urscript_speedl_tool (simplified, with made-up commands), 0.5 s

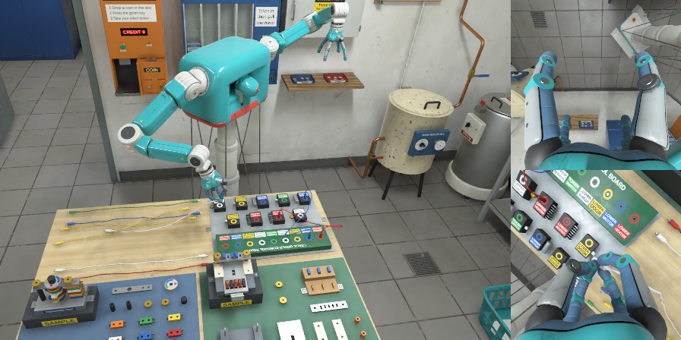R -93 1085 1236, 39 92 -6, -92 38 -10, 1, tips 0 -1 120, 12 0 121, 0 13 121, -6 0 123. L 413 733 1945, 0 100 0, -59 0 -81, 126, tips 0 73 123, 73 0 123, 0 -73 123, -73 0 123. Base. Camera 1267, 3 60 80, 100 -4 0

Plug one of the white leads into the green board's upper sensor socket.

right: speedl(in_tool([0.066, -0.178, 0.071, -0.37, 0.42, -0.97]), a=5)
right: rq_move(255)
right: set_thumb([0.000, 0.000, 0.000])
right: set_index([0.000, 0.000, 0.000])
right: set_middle([0.000, 0.000, 0.000])
right: set_ring([0.000, 0.000, 0.000])
left: speedl(in_tool([0.000, 0.000, 0.000, 0.00, 0.00, 0.00]), a=5)
left: rq_move(0)
left: set_thumb([0.000, 0.000, 0.000])
left: set_index([0.000, 0.000, 0.000])
left: set_middle([0.000, 0.000, 0.000])
left: set_ring([0.000, 0.000, 0.000])
set_base([0.000, 0.000, 0.000])
